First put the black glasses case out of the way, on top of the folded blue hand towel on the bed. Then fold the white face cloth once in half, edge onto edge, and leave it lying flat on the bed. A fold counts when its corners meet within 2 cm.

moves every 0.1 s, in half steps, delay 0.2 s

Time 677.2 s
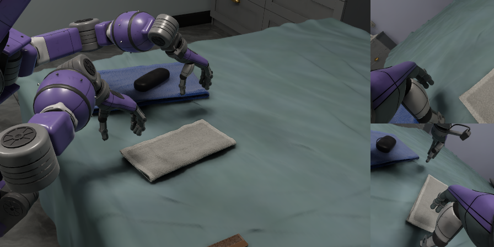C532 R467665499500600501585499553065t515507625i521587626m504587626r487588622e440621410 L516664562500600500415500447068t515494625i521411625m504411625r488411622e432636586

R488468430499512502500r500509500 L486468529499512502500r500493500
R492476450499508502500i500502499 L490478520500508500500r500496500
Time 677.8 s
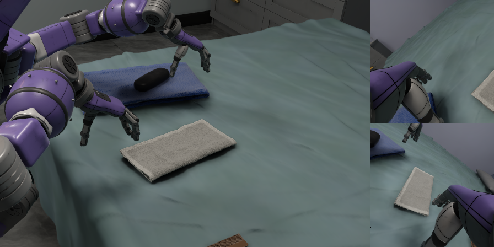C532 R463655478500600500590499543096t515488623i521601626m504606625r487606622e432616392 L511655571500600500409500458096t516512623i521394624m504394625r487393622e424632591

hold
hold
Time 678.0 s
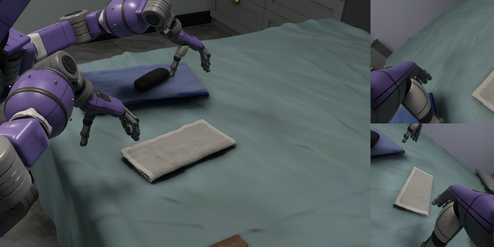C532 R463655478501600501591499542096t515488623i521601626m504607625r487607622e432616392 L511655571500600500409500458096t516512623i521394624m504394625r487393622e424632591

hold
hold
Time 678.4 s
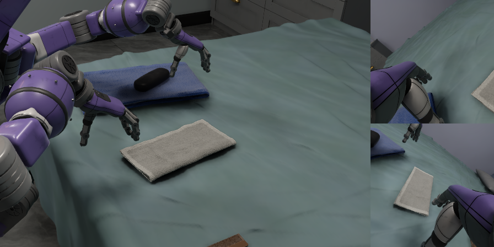C532 R463655478501600500591499542096t515488623i521602626m504607625r487607622e432616392 L511655571500600500409500458096t516512623i521394624m504394625r487393622e424632591

hold
hold
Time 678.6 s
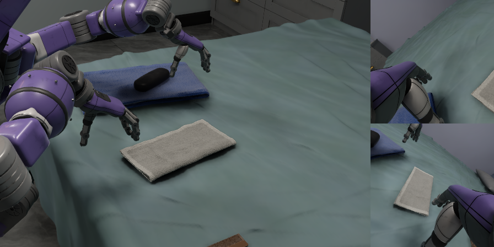C532 R463655478501600500591499542096t515488623i521602626m504607625r487607622e432616392 L511655571500600500409500458096t516512623i521394624m504394625r487393622e424632591

done
